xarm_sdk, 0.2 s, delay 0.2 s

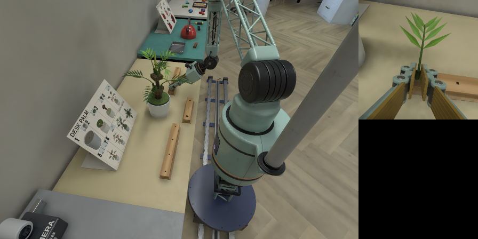R 456 -507 786, 75 0 -66, 0 -100 0, 11. Base. Camera 251 574 1583, 9 -68 -72, -99 -15 2
arm.set_servo_cartesian([455.9, -506.5, 786.1, 179.7, -48.8, 0.3])
arm.set_gripper_position(53)
base.move(0.0, 0.0, 0.0)

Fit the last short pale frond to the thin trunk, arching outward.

arm.set_servo_cartesian([455.9, -506.6, 800.6, 179.5, -48.7, 0.5])
arm.set_gripper_position(1)
base.move(0.0, 0.1, 0.0)
